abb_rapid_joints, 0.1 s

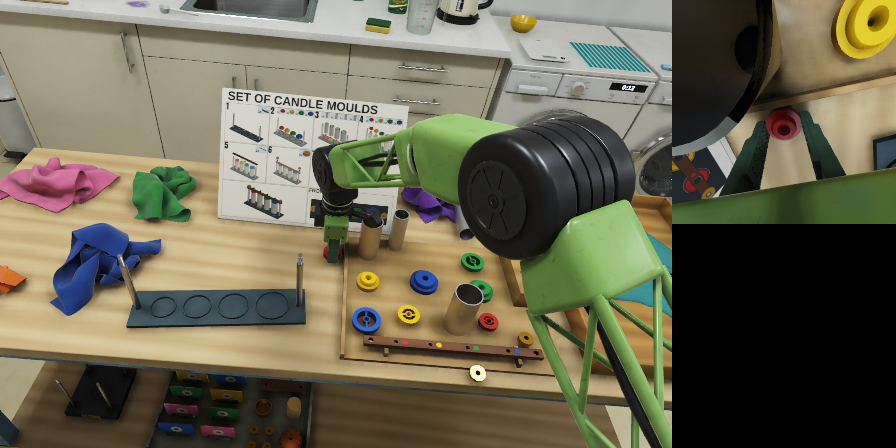R joints 2 55 73 0 52 117, 1041 -40 7, 0 0 -100, -87 49 0, 40. Torso joints 570. Base. Camera 445 346 760, 61 -40 -68, -48 -87 8
MoveAbsJ [2.3,54.6,73.0,-0.2,52.4,117.3], vmax, fine, tool0;
g_MoveTo 40.3;
Set_torso [570.0];
Set_base [0.0,0.0,0.0];

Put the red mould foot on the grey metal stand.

MoveAbsJ [2.3,54.2,72.9,-0.2,52.8,117.3], vmax, fine, tool0;
g_MoveTo 30.0;
Set_base [0.2,0.1,0.0];
